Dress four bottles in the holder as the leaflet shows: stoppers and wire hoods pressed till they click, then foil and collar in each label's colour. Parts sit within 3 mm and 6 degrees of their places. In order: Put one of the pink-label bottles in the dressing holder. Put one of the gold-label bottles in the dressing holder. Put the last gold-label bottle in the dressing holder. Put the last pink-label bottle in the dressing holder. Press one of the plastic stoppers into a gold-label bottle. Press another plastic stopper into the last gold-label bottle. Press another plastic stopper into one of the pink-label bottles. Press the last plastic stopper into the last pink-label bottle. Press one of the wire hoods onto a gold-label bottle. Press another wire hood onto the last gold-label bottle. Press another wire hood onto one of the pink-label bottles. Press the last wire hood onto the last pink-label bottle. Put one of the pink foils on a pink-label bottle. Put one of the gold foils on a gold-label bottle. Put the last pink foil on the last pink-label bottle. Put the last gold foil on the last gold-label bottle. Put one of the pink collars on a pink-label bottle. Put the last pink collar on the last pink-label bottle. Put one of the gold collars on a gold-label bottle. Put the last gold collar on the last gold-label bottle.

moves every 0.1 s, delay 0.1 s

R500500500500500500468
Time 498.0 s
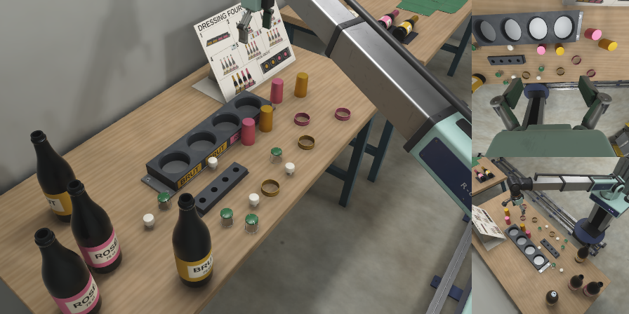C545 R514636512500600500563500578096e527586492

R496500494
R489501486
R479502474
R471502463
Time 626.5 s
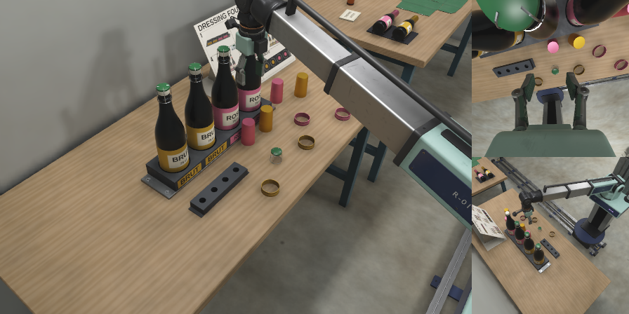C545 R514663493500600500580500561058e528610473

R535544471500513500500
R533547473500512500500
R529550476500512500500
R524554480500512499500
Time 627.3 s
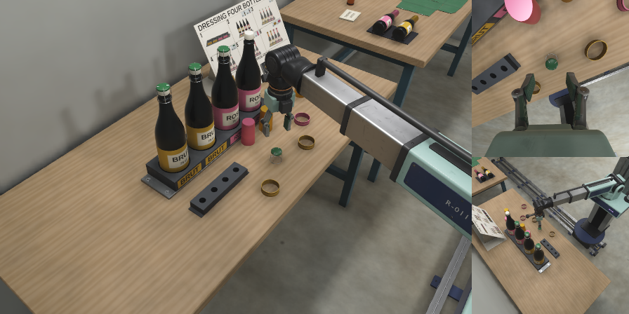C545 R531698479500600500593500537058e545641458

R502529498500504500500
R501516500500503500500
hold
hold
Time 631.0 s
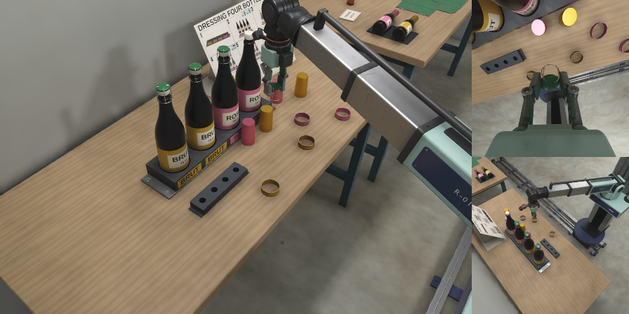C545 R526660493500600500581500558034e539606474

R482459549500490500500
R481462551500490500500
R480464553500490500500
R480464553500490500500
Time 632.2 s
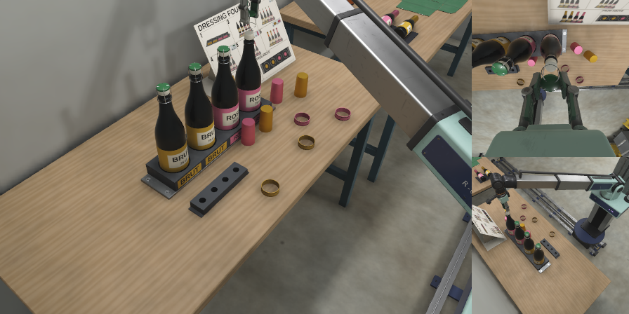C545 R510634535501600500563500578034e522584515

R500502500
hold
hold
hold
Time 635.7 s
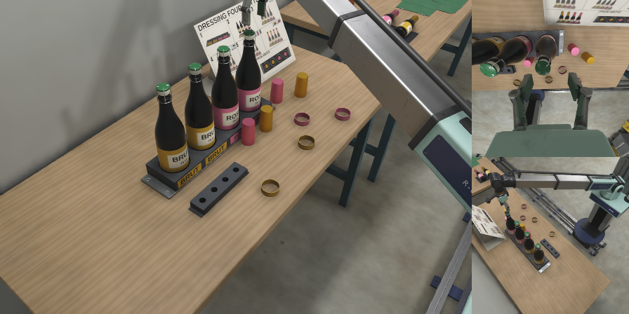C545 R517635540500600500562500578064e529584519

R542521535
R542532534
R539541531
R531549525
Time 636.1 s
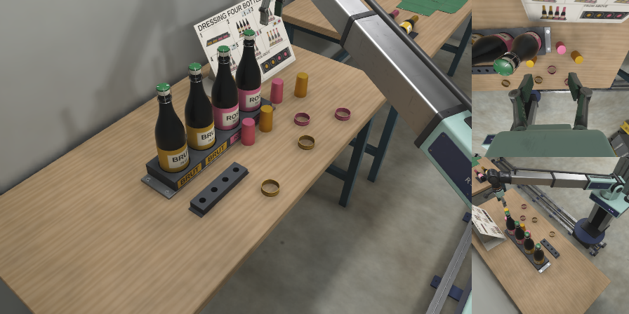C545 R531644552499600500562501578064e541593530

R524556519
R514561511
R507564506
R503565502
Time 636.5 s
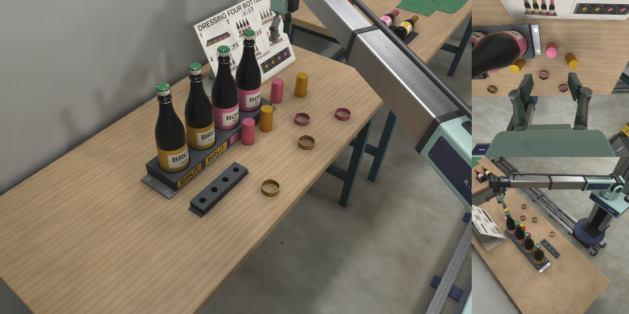C545 R537665557499600500562501578064e547611534

R500565501
R500562500
R500556500
R500544500
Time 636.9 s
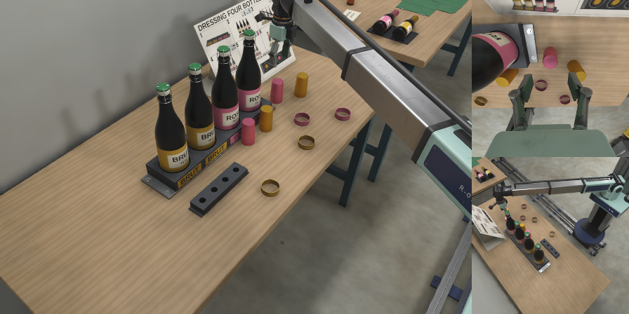C545 R538687557500600500562500578064e547631534

R500531499
R500517499
hold
R500501500
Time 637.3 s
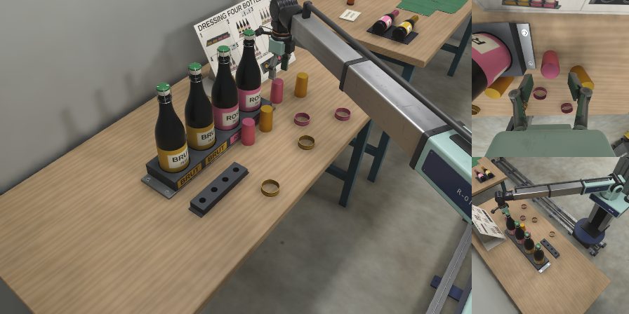C545 R538695557500600500562500578064e547638534

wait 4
R500509500
R500518500
R500528500
R500531500
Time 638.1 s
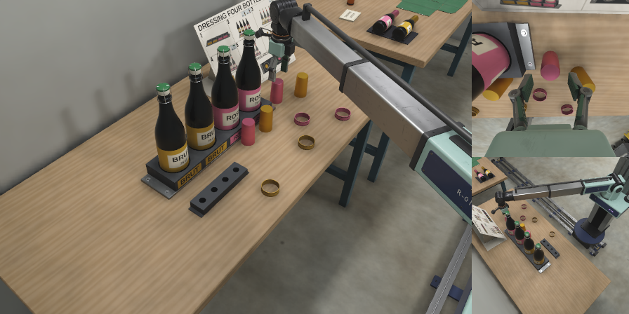C545 R538699557500600500562500578064e547643534

R500528500
R500521500
R500513500
hold
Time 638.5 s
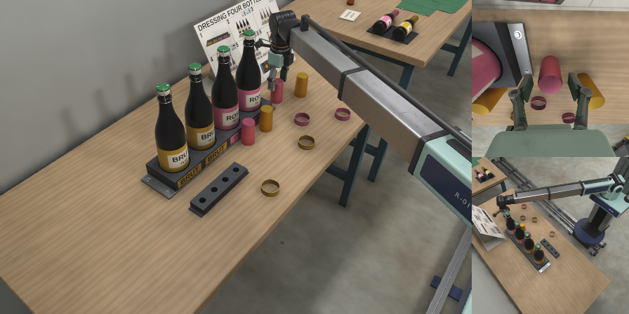C545 R538708557500600500562500578064e547650534

hold
R500500500500501499475
hold
R500500500500500500500
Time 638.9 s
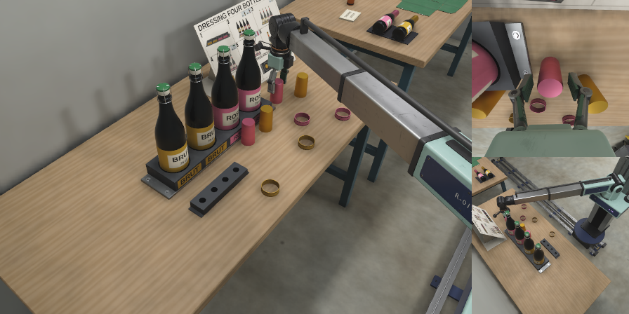C545 R538709557500600500563500578063e547651534

hold
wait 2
R499500500500500500495
hold
hold
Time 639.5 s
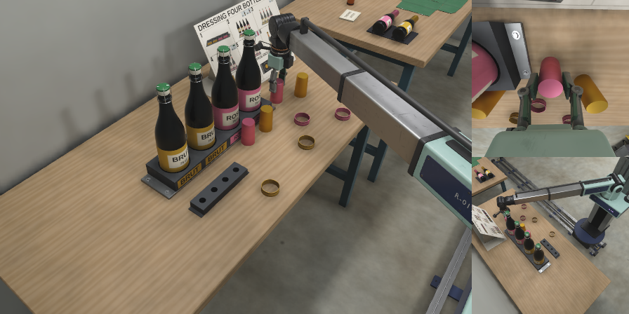C545 R538709557500600500563500578043e547651534

hold
R500488500
R500475500
R501457500
R501446500
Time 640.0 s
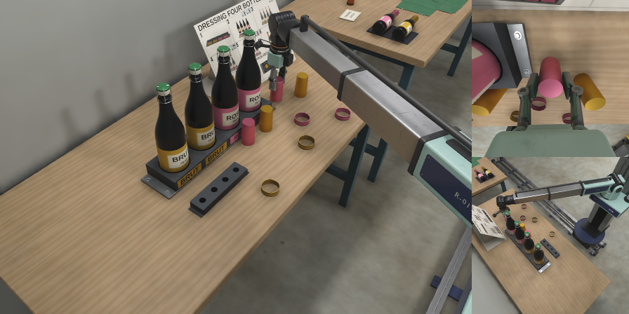C545 R537704557500600500563500578043e547644534

R500438500
R500434500
R500433500
R500433500
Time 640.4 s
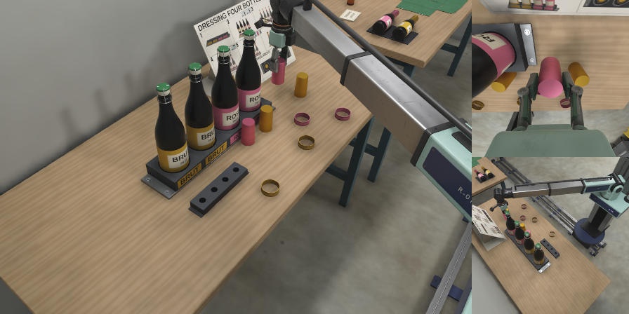C545 R538682557500600500563500578043e547624534

R500433500
R500433500
R500433500
R499433499
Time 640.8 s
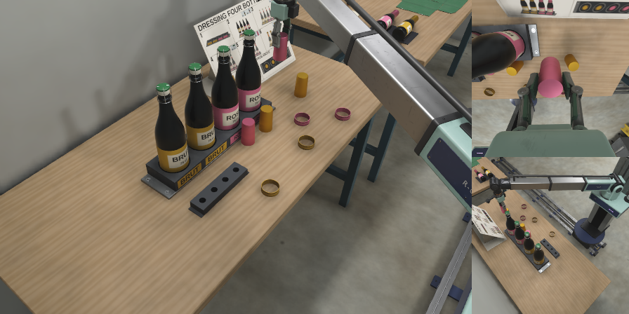C545 R538658557500600500563500578043e547603534

R496433497
R491434493
R483439486
R474447479
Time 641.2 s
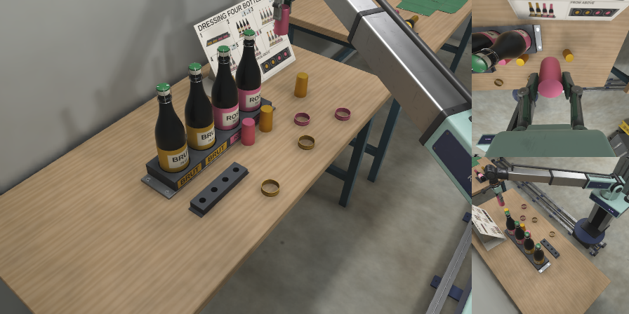C545 R536635556500600500563500578043e545582533

R463463470
R455478464
R453494463
R455504465
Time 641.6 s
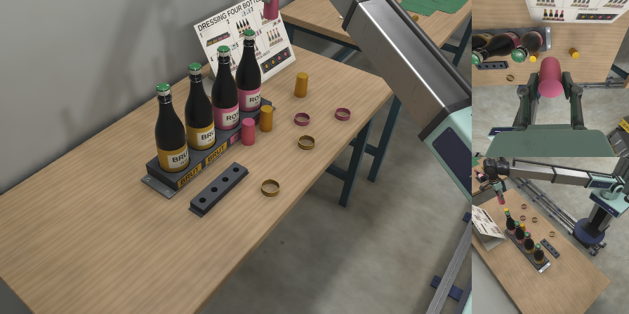C545 R523623545500600500563500578043e532573522

R465509472
R475509480
R487505489
hold
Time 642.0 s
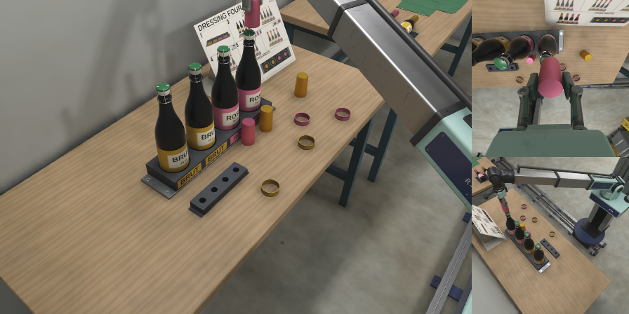C545 R511625536500600500563500578043e523575515

R499501499
hold
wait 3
R500510500
R500521500
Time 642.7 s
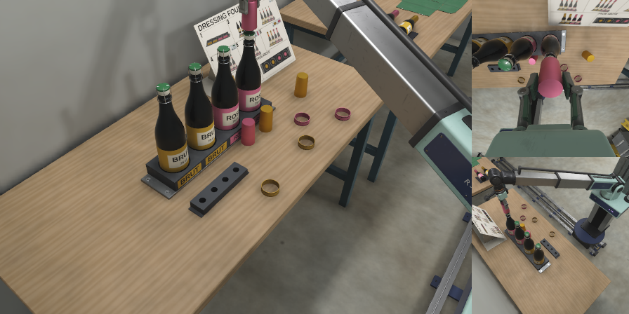C545 R510625535500600500563500578043e523576515

R500534500
R500540500
R500542500
R500541500
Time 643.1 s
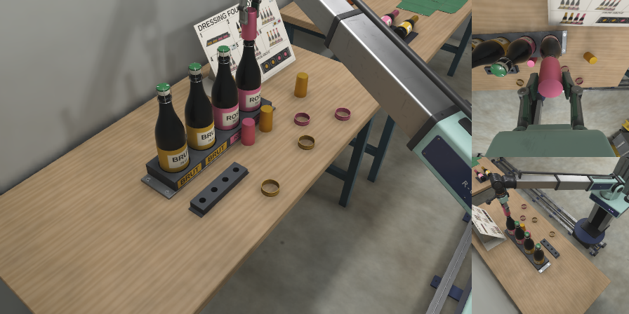C545 R510637535500600500563500578043e523588514

R500535500
R500526500
R500515500
hold
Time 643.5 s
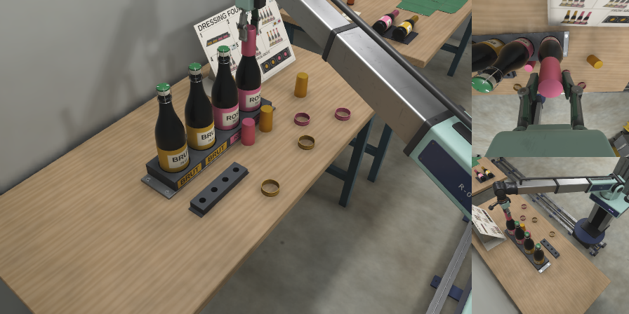C545 R510649535500600500563500578043e523597514

hold
hold
R500500500500500500515
hold
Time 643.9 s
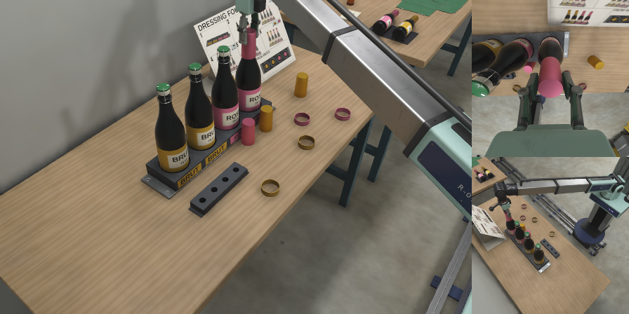C545 R510649535500600500563500578044e523597514

hold
hold
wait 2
R500489500
R501477500500500500506
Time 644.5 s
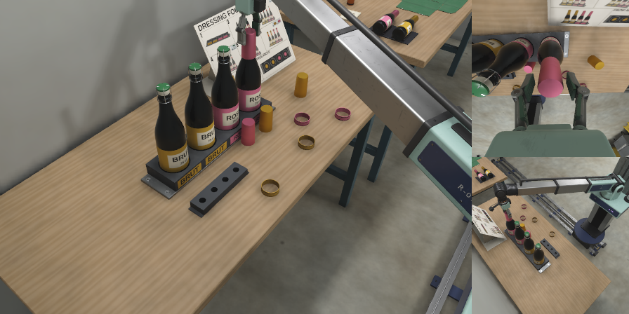C545 R510649535500600500563500578059e523597514

R502461501
R504453502
R510455506
R517464510
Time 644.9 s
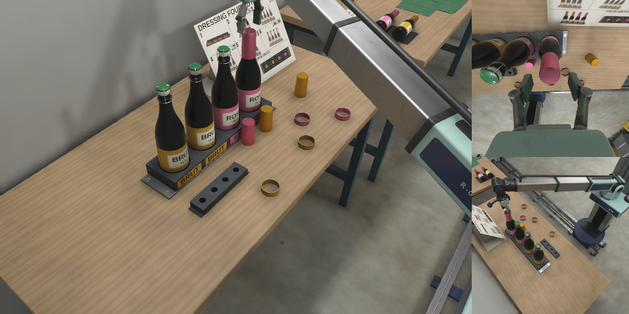C545 R511636536500600500563500578065e524584515

R527485517
R534504521
R539524524
R541535525
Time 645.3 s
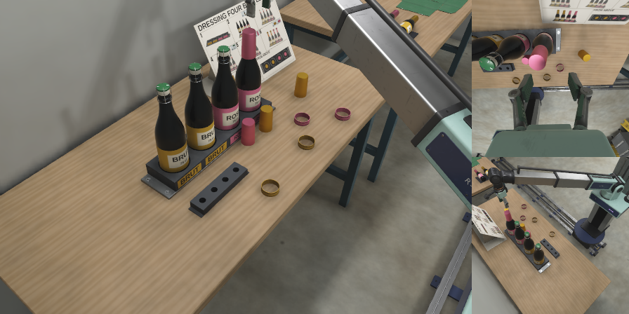C545 R521631542500600500563500578065e534582521

R541541525
R541543526
R541543525
R541543525
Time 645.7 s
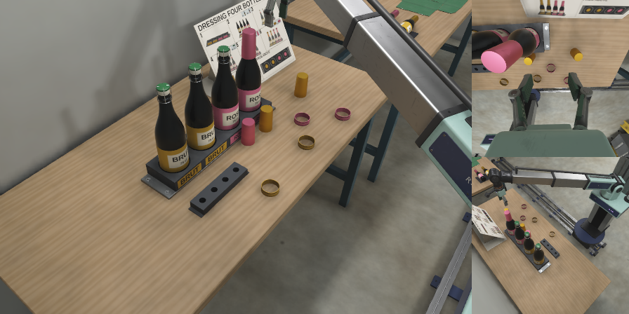C545 R535646551500600500563500578065e547596529

R541543525
R540544525
R537547523
R533551520
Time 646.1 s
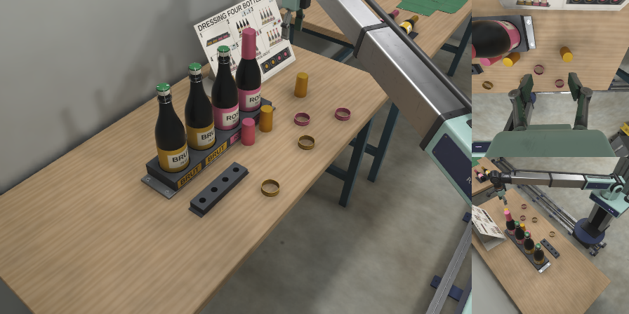C545 R549661559500600500563500578065e559610537

R528555517
R523557514
R516556510
R511553506
